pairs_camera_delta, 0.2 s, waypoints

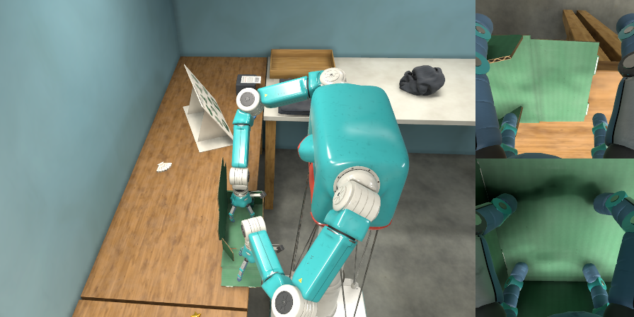R 21 225 1636, 7 73 68, -74 49 -46, 91, tips 0 -51 123, 52 0 123, 0 53 123, -51 0 124. L 60 382 1397, 4 74 67, 67 48 -57, 126, tips 0 73 123, 73 0 123, 0 -72 123, -73 0 123. Base. Camera 2102, -4 -74 -67

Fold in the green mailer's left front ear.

R: position x=+1 y=+7 z=+8 rotation rx=+1.1 ry=+1.5 rz=-1.5 grip=+20 thumb thumb_x=+0 thumb_y=+0 thumb_z=+0 index index_x=+1 index_y=+0 index_z=+0 middle middle_x=+0 middle_y=+19 middle_z=-3 ring ring_x=+0 ring_y=+0 ring_z=-1 | L: position x=-12 y=+14 z=+11 rotation rx=+0.5 ry=-0.4 rz=+0.1 thumb thumb_x=+0 thumb_y=+0 thumb_z=+0 index index_x=+0 index_y=+0 index_z=+0 middle middle_x=+0 middle_y=+0 middle_z=+1 ring ring_x=+0 ring_y=+0 ring_z=+0 | base forward=+0 left=+0 turn_left=+0.0
